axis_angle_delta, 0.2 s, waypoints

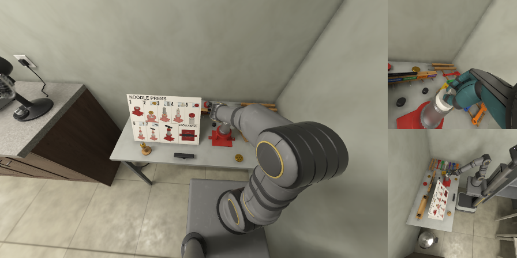R 475 4 216, 30 2 -95, 51 -85 14, 8, tips 15 31 103, 18 51 105, 3 52 105. Base. Head 3 54. Camera 12 162 737, 59 3 -81, 5 -100 0

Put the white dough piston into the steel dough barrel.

position: 0.1 0.0 -0.9; gripper: 0.0; thumb: 0.1 1.1 -0.3; index: -0.1 -0.6 -0.2; middle: 0.0 -0.4 -0.2
base: 0.0 -0.1 0.0
head: -0.1 -0.1
